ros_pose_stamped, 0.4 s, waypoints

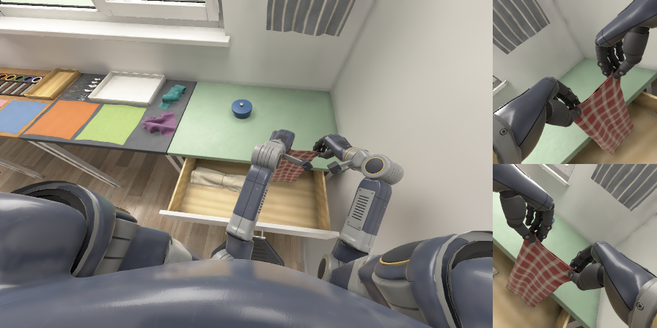R 483 -224 978, 26 20 -95, 91 28 30, 0, tips 17 44 122, 22 56 125, 4 53 124, -12 50 122, -28 52 109. L 483 -105 978, 26 -19 -95, -91 28 -31, 0, tips 15 -42 123, 21 -56 125, 4 -56 125, -12 -50 122, -27 -52 110. Base. Head 7 60. Camera 99 7 1506, 49 6 -87, 12 -99 0
right_pose: {position: {x: 0.4831, y: -0.2241, z: 0.9781}, orientation: {x: 0.581, y: 0.797, z: 0.157, w: 0.047}}
right_gripper: {position: 0.0000}
right_thumb: {thumb_x: 0.0167, thumb_y: 0.0437, thumb_z: 0.1225}
right_index: {index_x: 0.0222, index_y: 0.0560, index_z: 0.1253}
right_middle: {middle_x: 0.0043, middle_y: 0.0531, middle_z: 0.1244}
right_ring: {ring_x: -0.0123, ring_y: 0.0497, ring_z: 0.1217}
right_little: {little_x: -0.0278, little_y: 0.0516, little_z: 0.1092}
left_pose: {position: {x: 0.4833, y: -0.1047, z: 0.9785}, orientation: {x: -0.578, y: 0.800, z: -0.156, w: 0.049}}
left_gripper: {position: 0.0000}
left_thumb: {thumb_x: 0.0152, thumb_y: -0.0416, thumb_z: 0.1231}
left_index: {index_x: 0.0207, index_y: -0.0556, index_z: 0.1252}
left_middle: {middle_x: 0.0038, middle_y: -0.0557, middle_z: 0.1252}
left_ring: {ring_x: -0.0121, ring_y: -0.0502, ring_z: 0.1217}
left_little: {little_x: -0.0273, little_y: -0.0518, little_z: 0.1096}
base: {forward: 0.0000, left: 0.0000, turn_left: 0.000}
head: {pan: 0.119, tilt: 1.049}

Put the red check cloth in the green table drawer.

right_pose: {position: {x: 0.3810, y: -0.2238, z: 0.9400}, orientation: {x: 0.586, y: 0.800, z: 0.127, w: 0.009}}
right_thumb: {thumb_x: 0.0170, thumb_y: 0.0555, thumb_z: 0.1174}
right_index: {index_x: 0.0207, index_y: 0.0454, index_z: 0.1211}
right_middle: {middle_x: 0.0045, middle_y: 0.0507, middle_z: 0.1233}
right_little: {little_x: -0.0277, little_y: 0.0520, little_z: 0.1092}
left_pose: {position: {x: 0.3812, y: -0.1042, z: 0.9415}, orientation: {x: -0.587, y: 0.800, z: -0.127, w: 0.009}}
left_thumb: {thumb_x: 0.0173, thumb_y: -0.0565, thumb_z: 0.1171}
left_index: {index_x: 0.0201, index_y: -0.0457, index_z: 0.1213}
left_middle: {middle_x: 0.0045, middle_y: -0.0504, middle_z: 0.1231}
left_ring: {ring_x: -0.0121, ring_y: -0.0510, ring_z: 0.1217}
